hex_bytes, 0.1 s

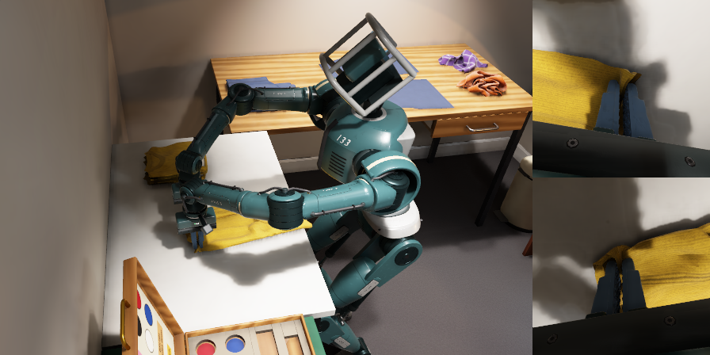R -200 1083 1147, -2 100 -2, 96 2 28, 5. L -167 1083 1022, 0 100 -1, -96 0 -27, 6. Base. Camera 1100, 2 63 78, 100 -4 0

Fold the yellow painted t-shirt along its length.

8047F47EF800800800D03800800800800800800F44800800800
